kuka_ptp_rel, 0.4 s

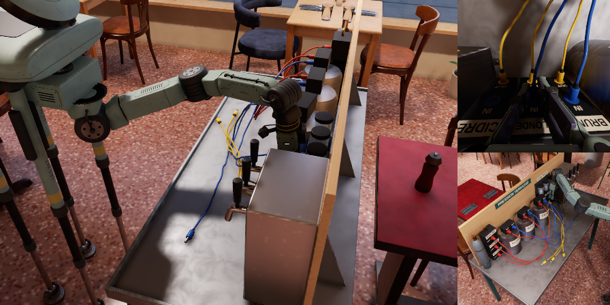R joints -32 106 82 63 -93 -98 -33, 888 6 170, 17 6 -98, -2 100 6, 15. Torso joints 571. Base. Camera 978 -901 922, -24 75 -62, 95 30 0

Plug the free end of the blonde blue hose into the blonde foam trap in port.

PTP_REL {A1 0.06, A2 -0.05, A3 -0.03, A4 -0.01, A5 0.13, A6 0.12, A7 0.04}
GRIP(25.5)
SET_base({forward -0.4, left 0.0, turn_left 0.00})
